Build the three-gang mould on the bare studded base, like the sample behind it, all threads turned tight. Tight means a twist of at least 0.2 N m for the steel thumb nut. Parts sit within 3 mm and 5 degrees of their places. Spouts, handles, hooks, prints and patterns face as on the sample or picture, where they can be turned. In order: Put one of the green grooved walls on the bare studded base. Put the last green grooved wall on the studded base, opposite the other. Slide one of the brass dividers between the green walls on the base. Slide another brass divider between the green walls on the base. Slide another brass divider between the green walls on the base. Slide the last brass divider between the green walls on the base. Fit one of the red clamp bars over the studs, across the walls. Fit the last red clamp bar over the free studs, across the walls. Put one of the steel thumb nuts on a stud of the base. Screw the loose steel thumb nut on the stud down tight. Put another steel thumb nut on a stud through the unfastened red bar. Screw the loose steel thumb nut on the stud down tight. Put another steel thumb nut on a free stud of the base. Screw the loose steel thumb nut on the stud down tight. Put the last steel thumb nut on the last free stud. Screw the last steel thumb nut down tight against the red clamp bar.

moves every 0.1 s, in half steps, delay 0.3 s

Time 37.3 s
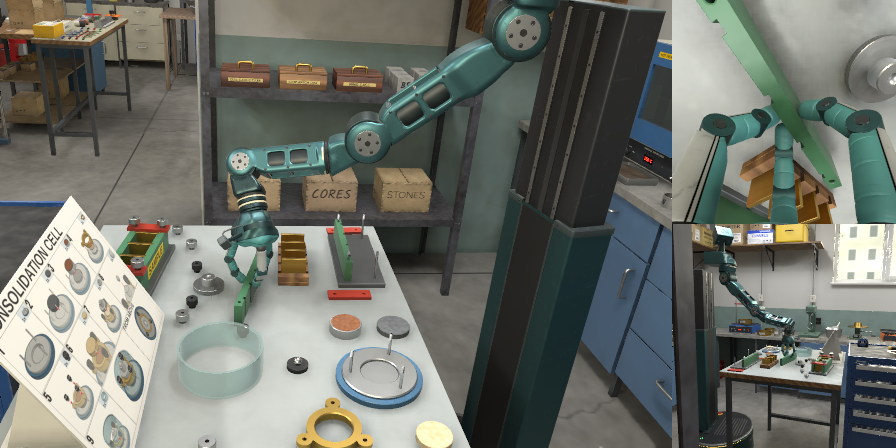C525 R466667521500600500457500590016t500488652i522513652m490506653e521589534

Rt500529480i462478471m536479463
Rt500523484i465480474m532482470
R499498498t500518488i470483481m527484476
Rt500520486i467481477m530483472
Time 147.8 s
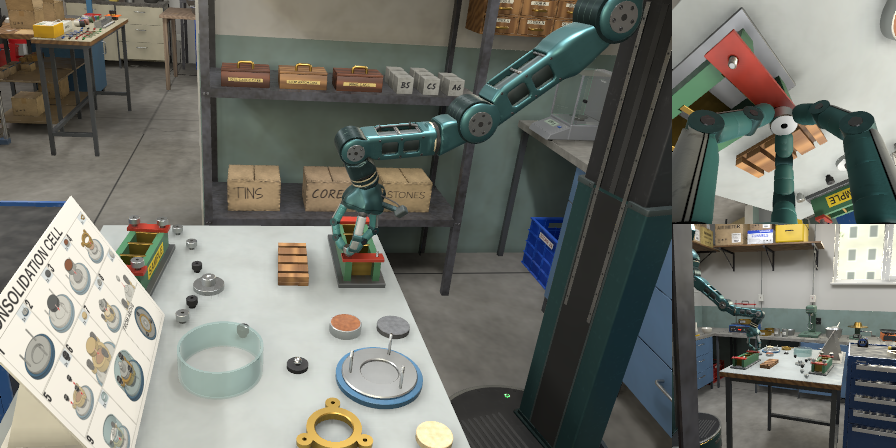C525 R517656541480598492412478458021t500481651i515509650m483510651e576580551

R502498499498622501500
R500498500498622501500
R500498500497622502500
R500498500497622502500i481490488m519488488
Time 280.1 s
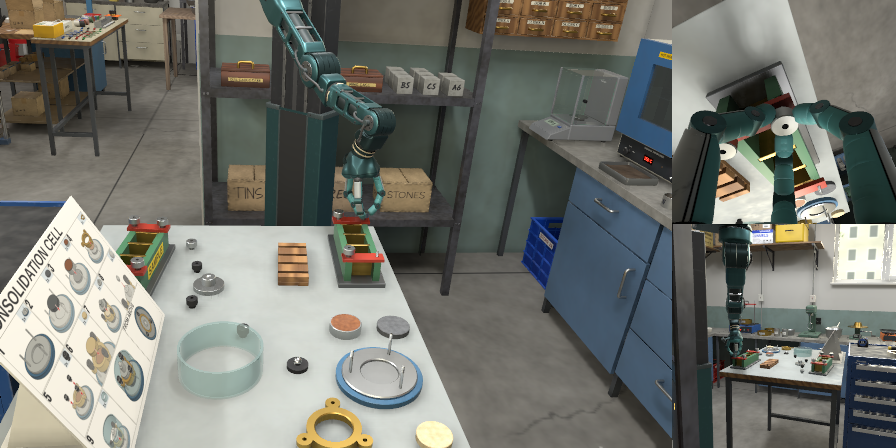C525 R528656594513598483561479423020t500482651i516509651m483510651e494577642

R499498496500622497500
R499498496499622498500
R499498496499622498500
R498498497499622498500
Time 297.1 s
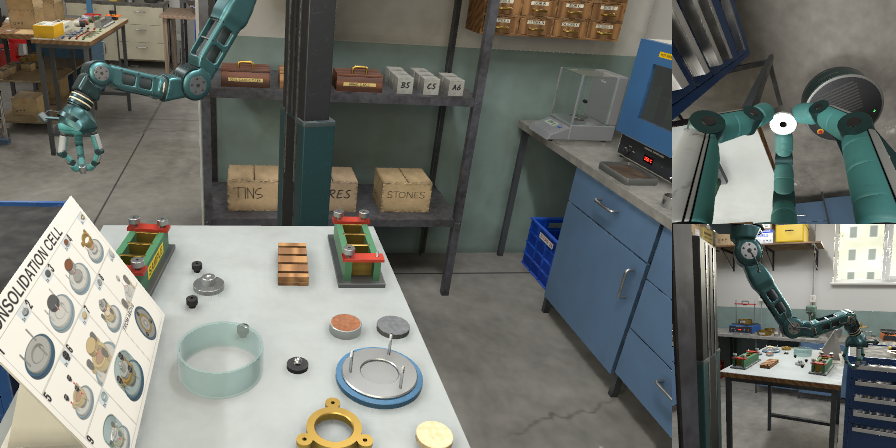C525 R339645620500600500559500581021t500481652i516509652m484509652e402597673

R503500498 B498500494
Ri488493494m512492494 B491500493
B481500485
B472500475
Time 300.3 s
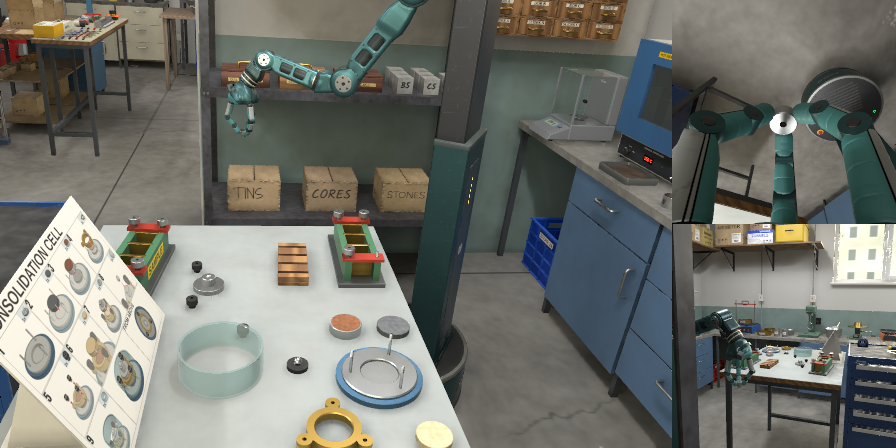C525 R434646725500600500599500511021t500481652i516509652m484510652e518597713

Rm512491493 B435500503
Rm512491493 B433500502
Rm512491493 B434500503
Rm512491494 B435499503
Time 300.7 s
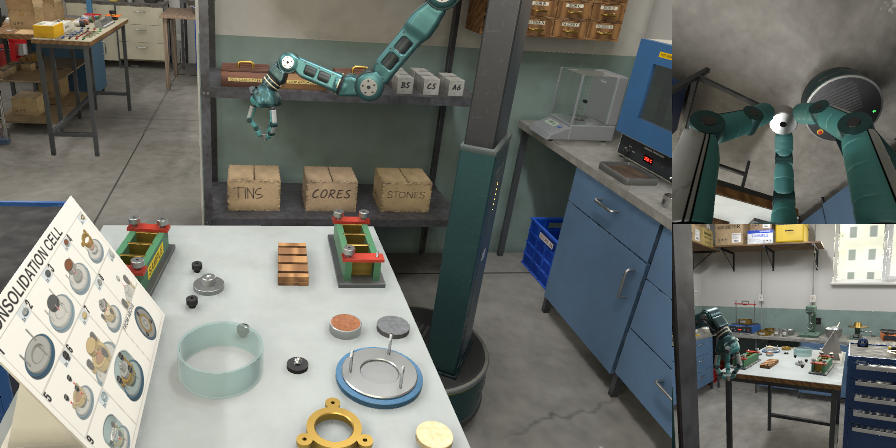C525 R455644714500600500599500511021t500481652i516509652m484510652e537597704

Rm512491494 B440499503
Rm512491494 B446499502
Rm512491493 B455499500
Rm512491493 B465499500
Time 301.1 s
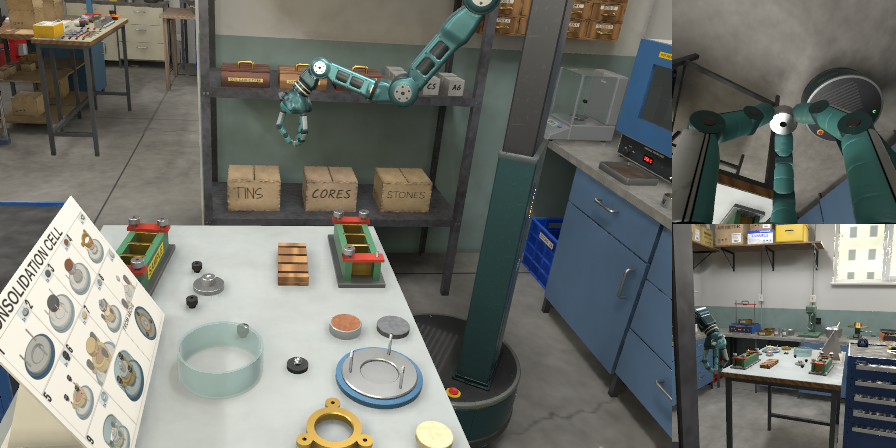C525 R481645702500600500599500511021t500481652i516509652m484509652e562597691

Rm512491493 B476499499
Rm512491493 B488500499
Rm512491493 B498500501
Rm512491493 B502500508
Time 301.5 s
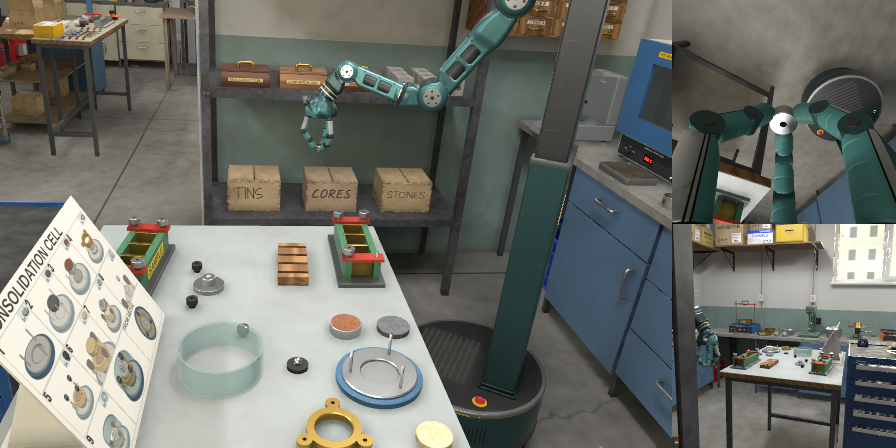C525 R499644692499600501599501511021t500481652i516509652m484509652e580597682

Rm512491493 B504500519
Rm512491493 B505500529
Rm512491493 B507500538
R502498496m512491493 B508500547
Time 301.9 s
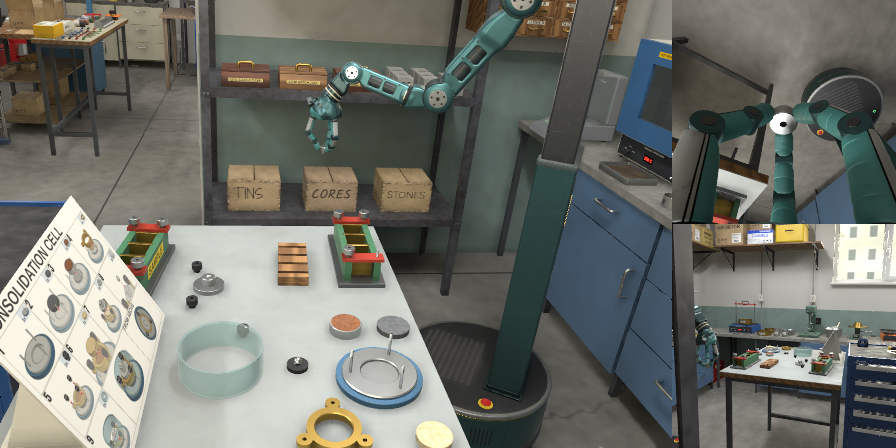C525 R500645690500600500599500512021t500481652i516509652m484509652e582597681

Rm512491493 B509500555
Rm512491493 B510500562
R499500498m512491493 B511500568
Ri489493494m512491493 B512500573
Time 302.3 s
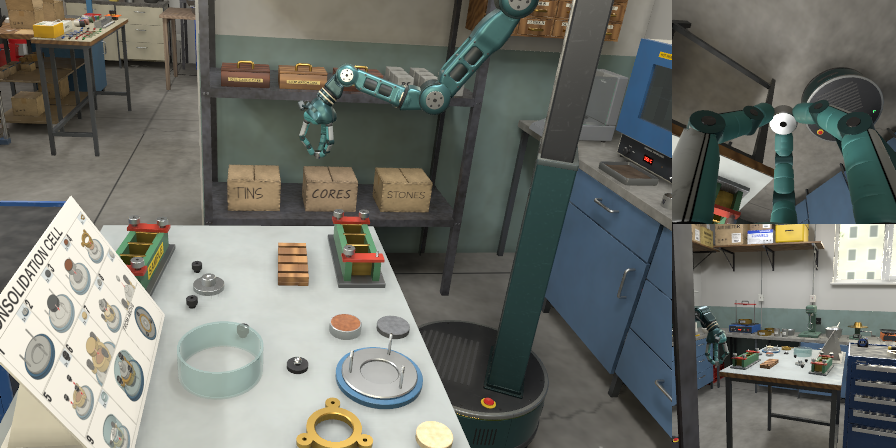C525 R496644675500600500597500523021t500481652i516509652m484509652e578597675

Ri489493494m512491493 B513501578
Ri489493494m512491493 B513501581
Ri488493494m511491493 B513501583
Rm511491493 B514501584
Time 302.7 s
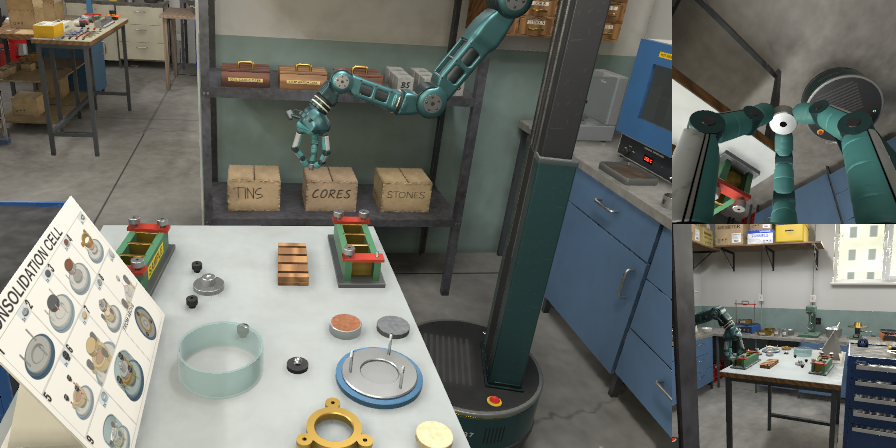C525 R492645647500600500591500541021t500481652i516509652m484509652e573597663

Rm511491493 B514501584
Rm512491493 B514501582
Rm511491494 B513501579
Rm511491494 B513501576
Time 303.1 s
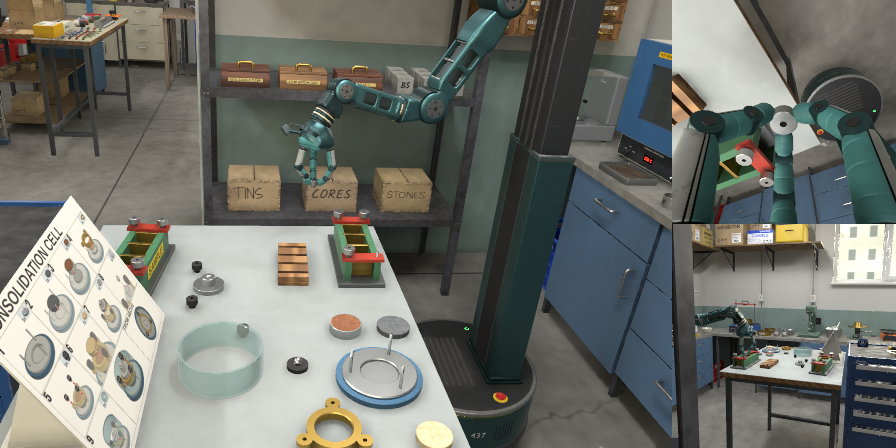C525 R495645612500600500578500562021t500481652i516509652m484509652e570597647

Rm511491494 B511501571
Rm511491494 B511501566
Ri489493494m512491493 B510501559
Ri489493494m512491493 B509500551
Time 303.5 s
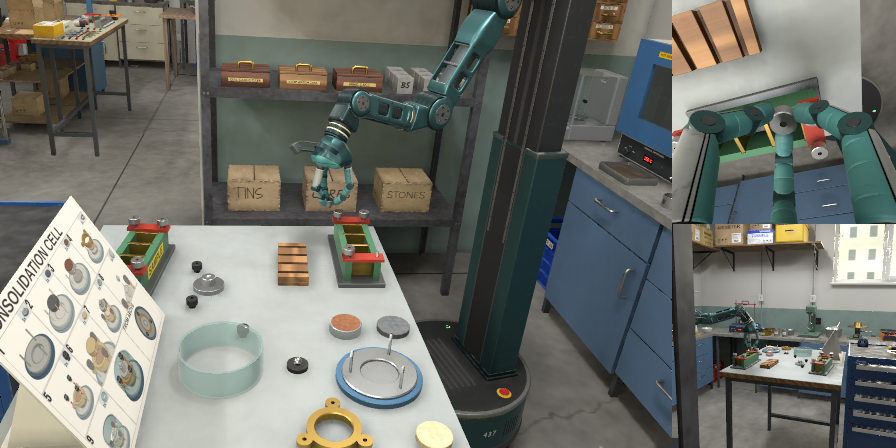C525 R506645580500600500562500579021t500481652i516509652m484509652e571597632

R498500501i489493494m511491494 B507500542
Ri489493494m511491494 B505500534
Ri489493494m511491494 B504500526
R500498503i489493494m511491493 B503500517
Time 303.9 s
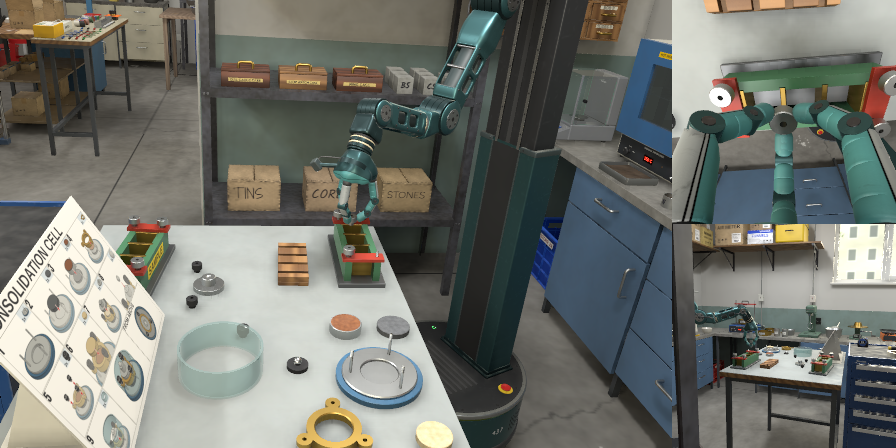C525 R519645558499600500547500588021t500481652i516509652m484509652e574597621

Ri489493494m511491493
Rt500509495i489493494m511491493
Ri489493494m511491494
Ri489493494m511491494
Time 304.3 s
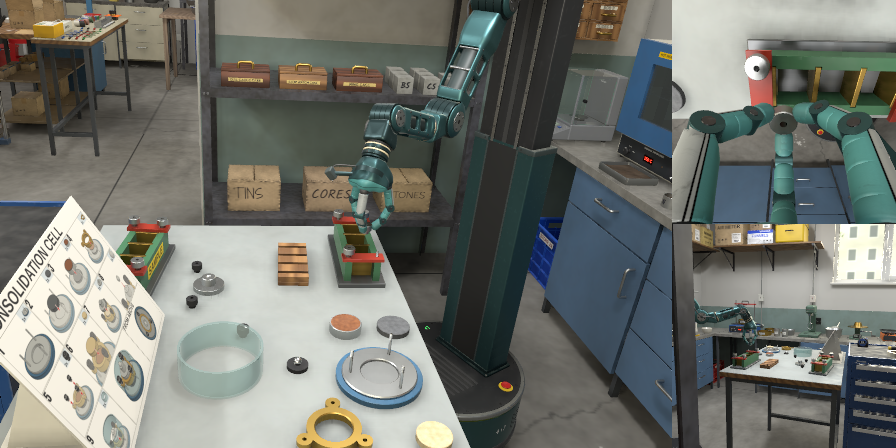C525 R526645549499600500539500592021t500481652i516509652m484509652e576597616

Rt500509496i489493494m511491494
Ri489493494m511491494
Ri489493494m511491494
Ri489493494m511491494
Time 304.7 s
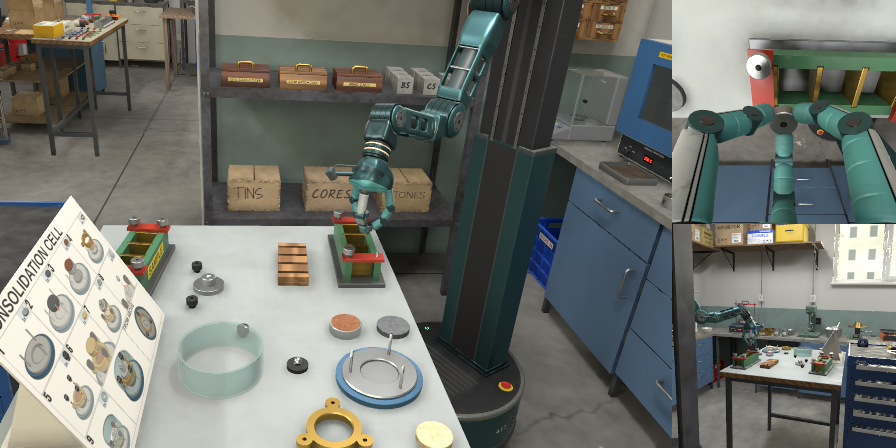C525 R526645550500600500539500592021t500481651i516509652m484509652e576597616

Ri489493494m511491494
Ri488493494m511491494
Rm511491494
R503498498500494500500m511491494
R508498491500484500500m511491494
R516498485500470500500m511491494
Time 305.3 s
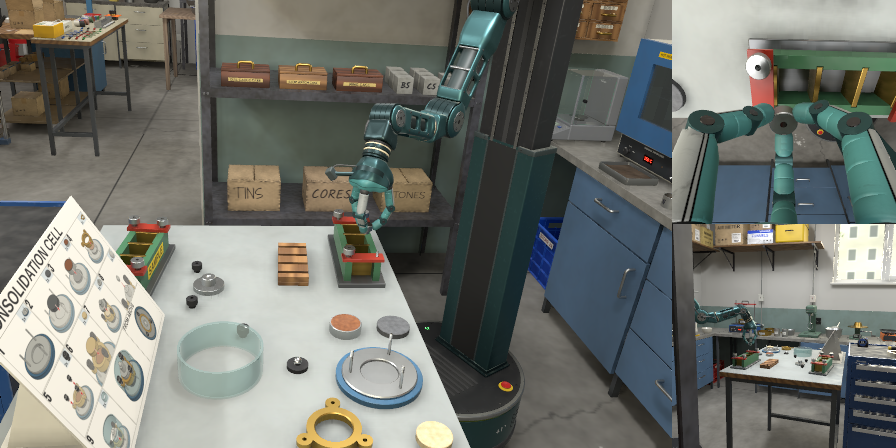C525 R526645550500600500539500592021t500481651i516509652m484510652e576597616

R523498480500458500500m511491494
R524496479500454500500m511491494
R521496478499456498500m511491494
R517504482499462498500m511491494
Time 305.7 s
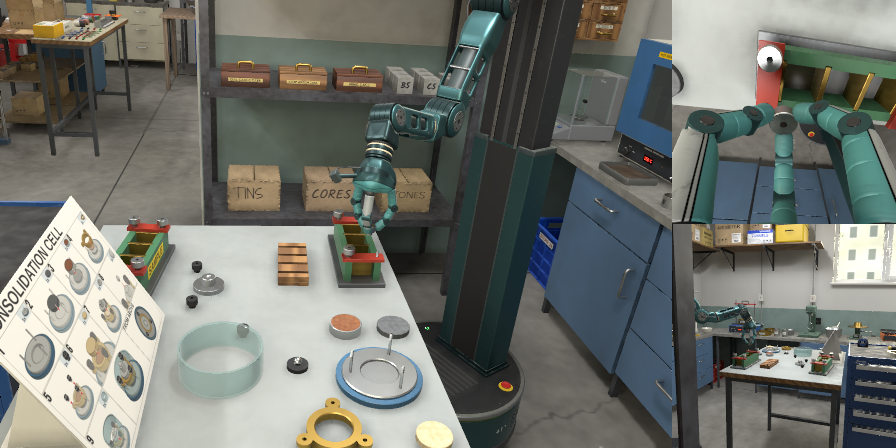C525 R529644547499600500525500597021t500481651i516509652m484510652e575597615

R511518489500472500500m511491494
R506528495500484500500m511491494
R502532499m511491494
R500528500m511491494
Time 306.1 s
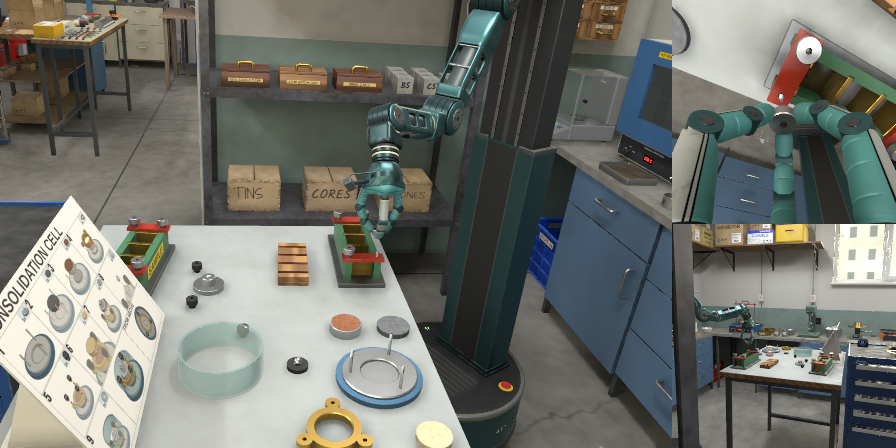C525 R533645543500600500495500600021t500481651i516509652m484510652e574595612

Rm511491494
Ri488492494m511491494
Ri488492494m511491494
Ri488492494m511491494
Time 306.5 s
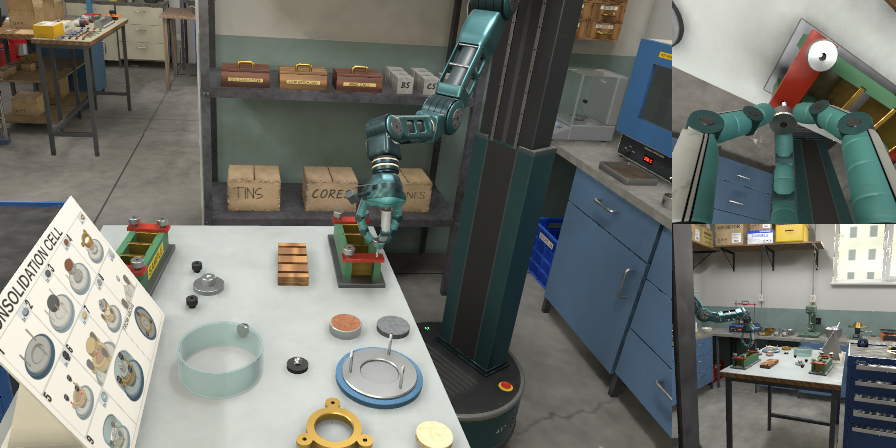C525 R533651543500600500490500600021t500481651i516509652m484510652e573594612

R500504503m511491494
R500512503m511491494
R500520503m511491494
R500520503m511491494
R501516502m511491494
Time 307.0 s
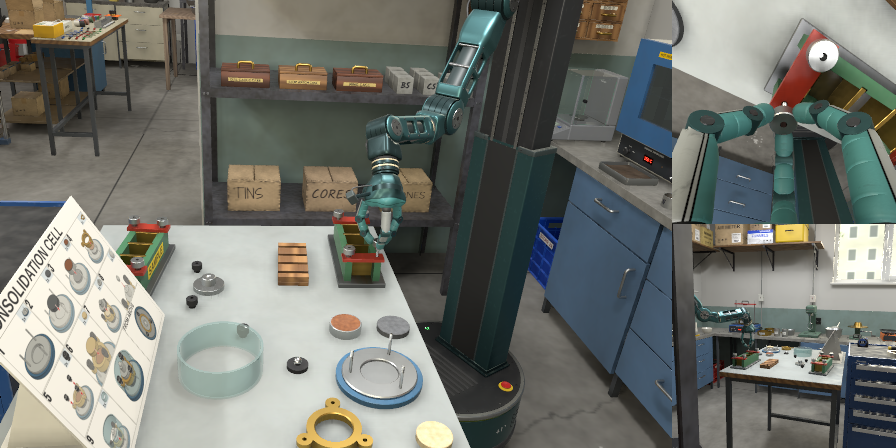C525 R533651543500600500490500600021t500481651i516509652m484510652e573594612

Rm511491494
Rm511491494
Rm511491494
Rm511491494
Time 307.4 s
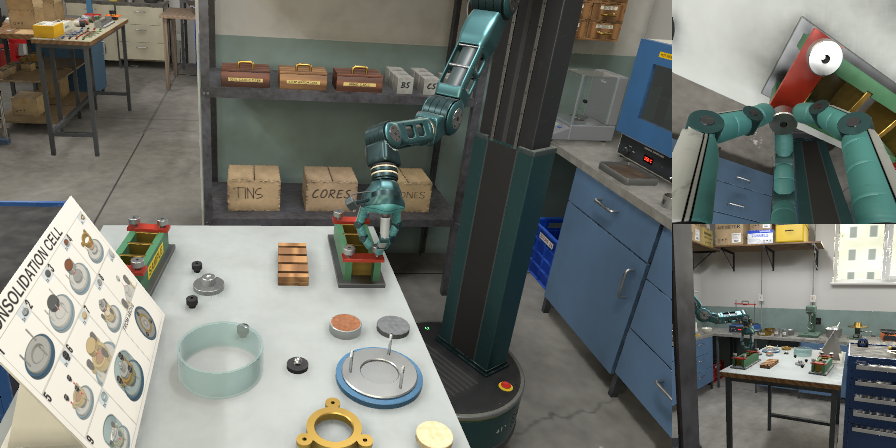C525 R533655543500600499490500600021t500481651i516509652m484509652e574594612

R500502500502514499500t500512495i484490491m515489492
R500502500502542499500t500513494i483490490m516488491
R501502502500564500500i483489490m516488490
R501502502500572500500i483489490m516488490
R500502500500556500500t500507497i491495496m508494496
